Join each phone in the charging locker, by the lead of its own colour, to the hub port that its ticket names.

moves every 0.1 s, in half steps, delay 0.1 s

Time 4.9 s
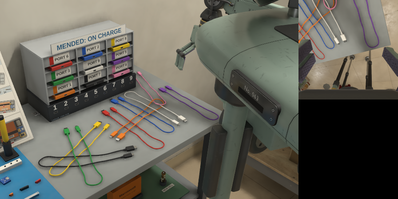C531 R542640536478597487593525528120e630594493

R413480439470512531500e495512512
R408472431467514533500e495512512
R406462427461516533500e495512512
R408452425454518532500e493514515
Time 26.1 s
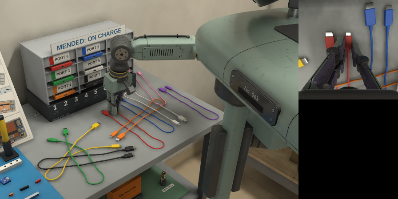C531 R474676531489599513576500565012e571619528

R502470500500490500500
R499446492500470500500
R499432484500446502500e508474495
R502432472500430502500
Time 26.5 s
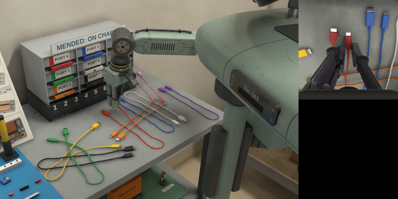C531 R474668530487599511564500576012e572617528

R507440461500420502500
R514454453500416500500e512500499
R518466448500414500500e516508501
R522476448498414502500e512516501
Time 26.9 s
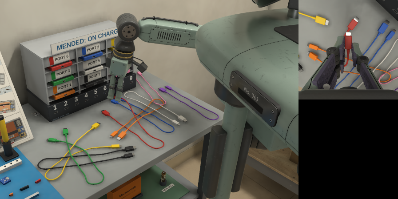C531 R476656521482598502510500599012e575615527

R526484450498414500500e510518501
R530490451498412500500e508522501
R534496455498410502500e506530502
R539504461498412502500e508534501
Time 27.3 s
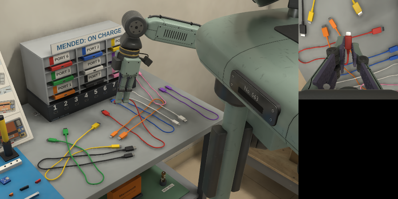C531 R482653510484598490448500585012e578619528

R543510464498412500500e514512499
R544516470498412500500e516494497
R548518472498410500500e520480494
R548522474498414500500e520480494
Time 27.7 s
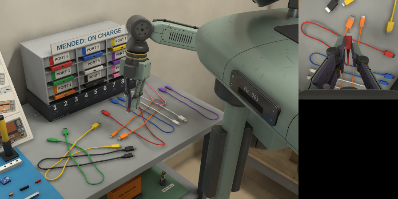C531 R491656503493598481406500535012e581622527

R550524474498412500500e520480494
R550528474498414500500e522478494
R552532478498418500500e520490494
R554536478498420500500e519486492
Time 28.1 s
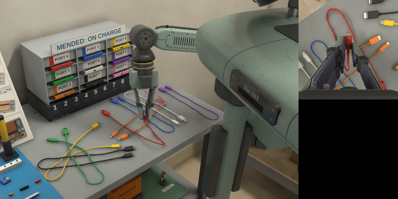C531 R502661497506598479404500472012e586617526

R551544480498424500500e522496494
R541550485500436500500e514516499
R525552492500454500500e504528502
R512542497500474500500
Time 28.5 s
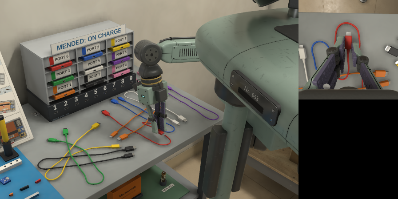C531 R512671493516598485430500428012e590618525

R504524498
R500510500
hold
R500500500
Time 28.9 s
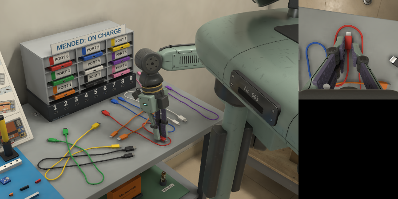C531 R513676493517598486436500423012e590621525

hold
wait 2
R500500500500500500510
R500500500500500500508
hold
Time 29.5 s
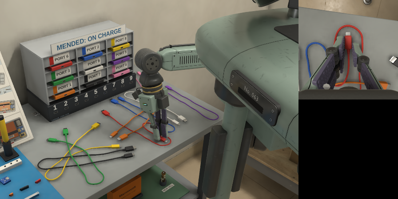C531 R513676493517598486436500423017e590621525

hold
R498492502
R496480502
R491460509500504500500e494456496
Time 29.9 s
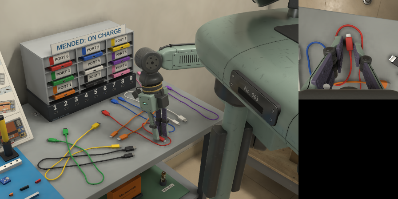C531 R513675493517598486436500423020e590621525

R482436520500510500500e495426492
R475428532500528500526e493428489
R469440543500556500500e501454490
R466458549500578500500e507466489
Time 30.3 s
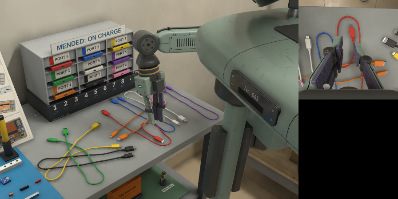C531 R509662498514598483424500435022e589609524

R466472549502586500500e509468489
R468484547502586500500e509472489
R470492547502588500500e511474489
R472496544502588500500e509476489
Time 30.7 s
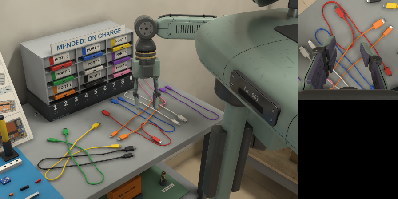C531 R501656509502598479400501493046e590602522

R471498540502586500500e507476489
R471500540502590500500e506498498
R471500540502590500500
R471500538502588500500e498500500
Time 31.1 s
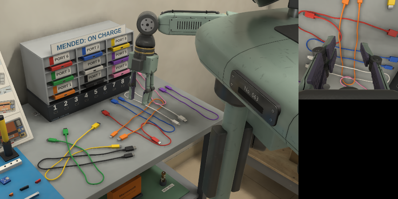C531 R495656518489598483417501555046e592599520

R471500538502588498500e492496501
R471500538502588498500e487508507
R469502541502588498500e481504508
R467504541502588498500e474492504
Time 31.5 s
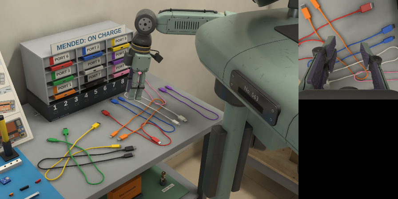C531 R489656526483598493468501595046e590599521

R465508543502588498500e467502509
R464514545500586498500e461500509
R462522549500586500500e452492506
R464526545502572500500e453514512
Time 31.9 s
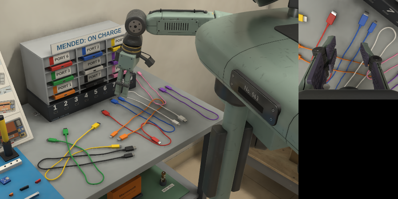C531 R481659536484599505532501595046e582599523

R469528539502554500500e457526514
R478526530500532500500e469522511
R488518519500514500500
R493508509
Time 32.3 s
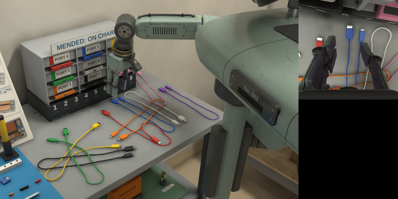C531 R475664544487599510563500578046e573602525

R496504504
hold
hold
hold
R502510500500500500477
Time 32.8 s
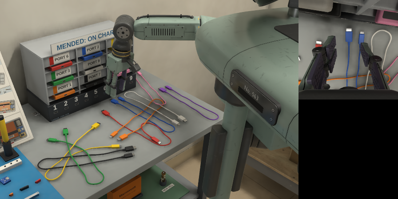C531 R474665545487599510563500577046e572603525

R502524500
R502544500500498500500
R500552500
R500542500e498512502
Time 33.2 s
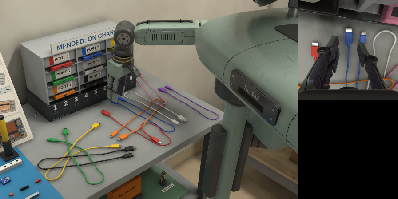C531 R475671545487599510563500578031e572606526

R500526498e498502500
R500510500e500502500
R500504500e500506502
hold
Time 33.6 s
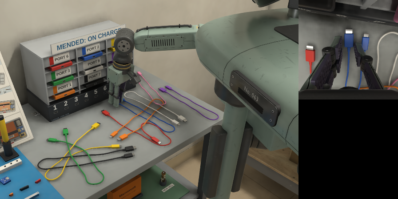C531 R475676544487599510563500578023e572608526

hold
hold
R500502500500500500477
hold
hold
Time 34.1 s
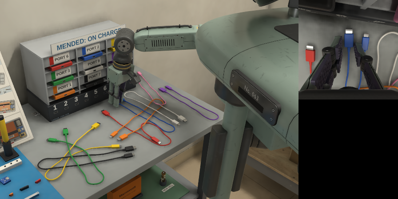C531 R475676544487599510563501578022e572609527

hold
hold
hold
hold
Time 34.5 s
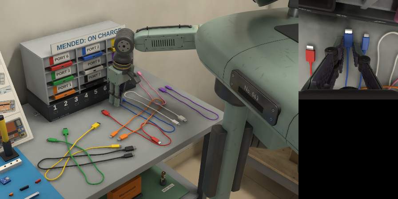C531 R475676544487599510563501578016e572609527

hold
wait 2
R500488500
R500470498
R495446482500502500500
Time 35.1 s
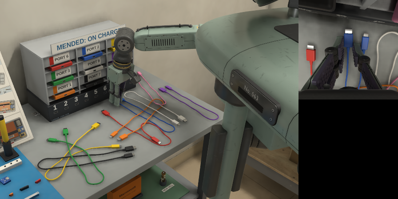C531 R475675544487599510563500578016e572608527

R487432461500504500500e489456489
R473444434500506498500
R457466411500508498500
R446488404500508498500
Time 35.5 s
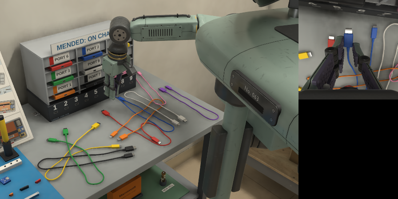C531 R471663534487599511565500576016e570601525

R440498405498508500500
R436504405498510500500e424514498
R435510413500510500500e419516495
R429522442500508500500
